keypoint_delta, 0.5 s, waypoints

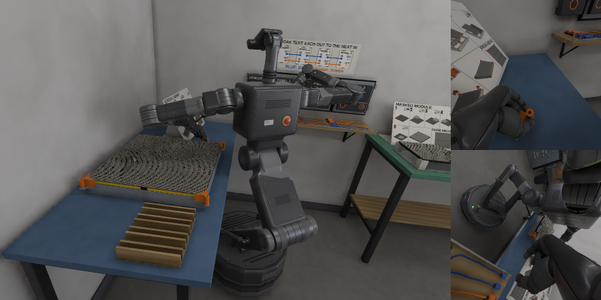R 403 360 1527, -56 73 38, -28 26 -92, 21, tips 15 22 124, 15 72 125, 6 43 74, -10 40 66, -21 39 60. L -79 620 1395, 54 84 5, 9 0 -100, 6, tips 16 -33 124, 16 -63 125, 7 -43 74, -10 -40 66, -21 -39 59. Base. Camera 651, 3 44 90, 100 -7 0

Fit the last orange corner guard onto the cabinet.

R500500500502499504499501496t500500500i500500500m500500500r500500499l500500500 L500500500499500506500500494t500488497i501510497m500500497r500500497l501499498 B500500500
